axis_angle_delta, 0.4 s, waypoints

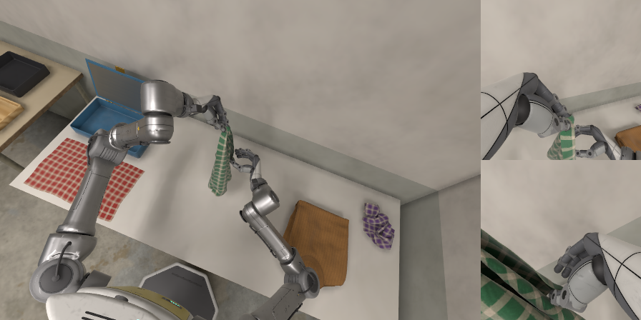R 674 -37 1172, 20 93 -31, 98 -21 0, 29, tips 15 28 134, 25 74 136, 7 74 135, -11 74 132. L 636 16 1393, -1 -57 -82, -100 1 0, 0, tips 17 -44 135, 24 -56 136, 6 -53 135, -11 -51 132. Base. Camera 222 -115 1982, 48 6 -87, 35 -93 14

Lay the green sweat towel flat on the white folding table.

right gripper: 2.5; thumb: 0.0 0.3 -0.1; index: 0.0 -0.2 -0.1; middle: 0.0 -0.1 0.0; ring: 0.0 -0.3 0.0
left position: 0.0 0.0 0.0; thumb: 0.3 -2.4 -1.0; index: -0.3 1.4 -0.6; middle: 0.0 0.6 -0.3; ring: 0.0 0.0 0.0
base: 0.0 0.0 0.0
